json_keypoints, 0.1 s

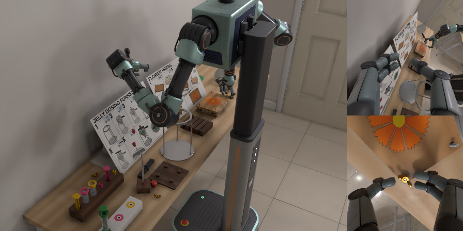R 153 -393 51, 0 0 -100, 82 -57 0, 36, tips 0 -27 129, 12 26 131, -12 26 131. L 399 134 387, 6 -80 -59, -89 -32 34, 25, tips 0 22 145, 12 -20 146, -12 -21 146. Base. Camera -539 1473 1229, 41 -72 -56, -87 -50 1
{"right": {"points": [153.1, -393.7, 171.5, 130.0, -377.5, 51.6, 175.9, -409.1, 51.4], "thumb": [0.0, -27.2, 129.4], "index": [11.5, 25.7, 130.7], "middle": [-11.5, 25.7, 130.8]}, "left": {"points": [391.6, 229.8, 458.7, 378.6, 126.4, 395.1, 418.7, 140.6, 379.8], "thumb": [0.0, 21.7, 145.3], "index": [11.5, -20.5, 146.2], "middle": [-11.5, -20.9, 146.3]}, "base": [0.0, 0.0, 0.000]}

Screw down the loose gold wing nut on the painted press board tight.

{"right": {"points": [152.7, -393.5, 171.6, 124.5, -390.6, 51.7, 180.2, -395.7, 51.5], "thumb": [0.0, -27.3, 129.4], "index": [11.5, 25.8, 130.7], "middle": [-11.5, 26.1, 130.7]}, "left": {"points": [391.5, 230.0, 458.6, 378.4, 126.4, 395.1, 418.8, 140.8, 379.7], "middle": [-11.5, -20.7, 146.3]}, "base": [-0.2, 0.0, 0.000]}
